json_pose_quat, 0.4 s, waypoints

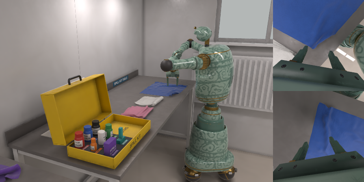R 395 -150 106, 2 -1 -100, -48 87 -2, 71. L 324 186 104, -3 0 -100, -93 -37 3, 71. Base. Camera -260 2138 667, 41 -86 -30, -90 -43 -1
{"right": {"position": [0.395, -0.150, 0.106], "rotation": [0.010, -0.250, 0.968, -0.006], "gripper": 0.071}, "left": {"position": [0.324, 0.186, 0.104], "rotation": [0.007, 0.828, -0.561, -0.012], "gripper": 0.071}, "base": [0.000, 0.000, 0.000]}

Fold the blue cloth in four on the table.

{"right": {"position": [0.472, -0.150, 0.139], "rotation": [0.024, -0.466, 0.884, -0.013]}, "left": {"position": [0.334, 0.172, 0.138], "rotation": [-0.003, 0.882, -0.471, -0.003]}}
